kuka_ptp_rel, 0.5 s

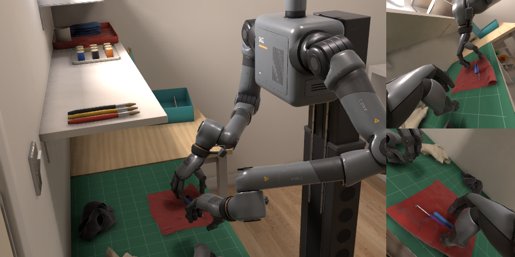R joints -1 19 -54 109 -14 -73 52, 406 -19 827, -10 -2 -99, 99 12 -10, 54, tips 17 12 124, 27 82 125, 6 82 125, -16 82 121. L joints -12 51 -18 113 100 -37 -68, 431 187 857, 22 -39 -90, -45 77 -44, 32, tips 17 -23 124, 26 -71 125, 6 -71 125, -15 -71 121. Torso joints 757. Base. Camera 732 1206 1581, -25 -89 -38, -95 29 -6

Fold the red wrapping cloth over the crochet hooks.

R: PTP_REL {A1 3.68, A2 7.02, A3 2.77, A4 0.90, A5 12.11, A6 8.62, A7 -11.29}
R: GRIP(46.0)
R: SET_thumb({thumb_x -0.1, thumb_y 3.3, thumb_z 0.0})
R: SET_index({index_x -0.2, index_y -3.6, index_z 0.0})
R: SET_middle({middle_x 0.0, middle_y -2.6, middle_z 0.1})
R: SET_ring({ring_x 0.1, ring_y -0.9, ring_z 0.0})
L: PTP_REL {A1 8.36, A2 0.22, A3 -9.62, A4 -0.23, A5 -15.99, A6 2.67, A7 16.93}
L: GRIP(35.3)
L: SET_thumb({thumb_x -0.1, thumb_y 1.2, thumb_z 0.0})
L: SET_index({index_x 0.3, index_y -2.2, index_z 0.1})
L: SET_middle({middle_x 0.0, middle_y -1.0, middle_z 0.0})
L: SET_ring({ring_x -0.1, ring_y -2.5, ring_z 0.1})
